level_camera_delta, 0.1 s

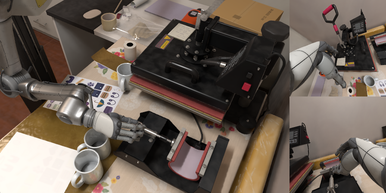R -22 670 440, 86 45 23, 43 -41 -80, 40, tips 14 23 134, 25 79 135, 6 79 135, -11 79 131. L -49 303 871, 0 100 0, -100 0 6, 104, tips 9 10 133, 25 -112 135, 6 -113 135, -11 -113 131. Camera 886, 0 76 65, 100 0 0

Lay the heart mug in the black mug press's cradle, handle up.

R483505532504492502501t500500500i500500500m500500500r500500500 L500500500500500500500
